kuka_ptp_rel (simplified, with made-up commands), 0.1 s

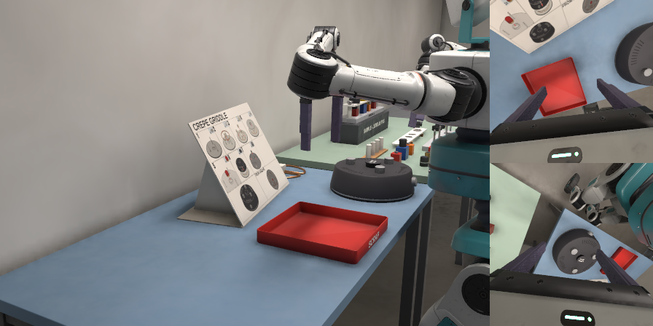R joints 60 80 -39 123 -65 96 15, 332 -275 210, -2 38 -92, -51 79 34, 128. L joints 106 58 -86 121 107 -101 65, 365 234 216, 0 0 -100, 0 -100 0, 128. Torso joints 336. Base. Camera -369 1374 502, 64 -73 -25, -75 -66 0

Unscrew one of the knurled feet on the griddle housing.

R: PTP_REL {A1 2.41, A2 -1.64, A3 -2.76, A4 -0.14, A5 -0.48, A6 -0.22, A7 7.91}
L: PTP_REL {A1 0.11, A2 -0.08, A3 0.06, A4 -0.10, A5 0.13, A6 -0.12, A7 0.02}
SET_torso({t1 -1.0})
